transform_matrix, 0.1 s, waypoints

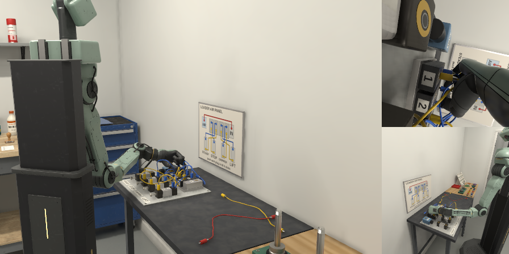R 611 -269 61, -21 -88 -43, 96 -28 9, 0, tips 19 42 128, 24 67 132, 8 54 75, -13 52 67. Base. Camera -1187 -768 651, 95 24 -19, 25 -97 0
matrix: 0.199 0.957 -0.213 0.611 0.392 -0.277 -0.877 -0.269 -0.898 0.091 -0.430 0.061; gripper: 0.000; thumb: 0.019 0.042 0.128; index: 0.024 0.067 0.132; middle: 0.008 0.054 0.075; ring: -0.013 0.052 0.067
base: 0.000 0.000 0.000

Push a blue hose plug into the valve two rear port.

matrix: 0.186 0.958 -0.217 0.611 0.390 -0.275 -0.879 -0.270 -0.902 0.079 -0.425 0.048; thumb: 0.024 0.063 0.117; index: 0.029 0.045 0.117; ring: -0.013 0.052 0.068
base: 0.001 0.000 0.001
